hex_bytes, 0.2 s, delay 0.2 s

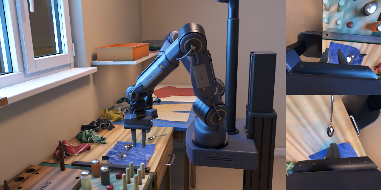R 4 521 1407, 0 100 0, 75 0 -67, 0. L -33 471 1107, 0 100 0, -97 0 24, 28. Base. Camera 1353, -1 23 97, 100 4 0

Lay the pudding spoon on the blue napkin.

8567F48087FF80482BEF5800800800800800800BDB800800800
